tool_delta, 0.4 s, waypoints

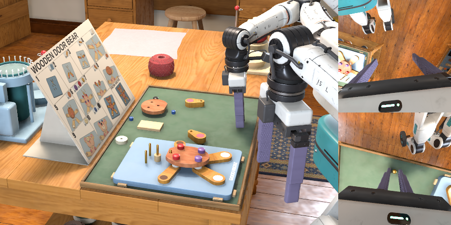R 219 777 1478, 11 99 -2, -14 0 -99, 28. L 208 581 887, 0 100 0, 21 0 -98, 128. Camera 1601, 0 45 89, 100 -1 0

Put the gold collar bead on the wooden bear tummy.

R500500501500500500472
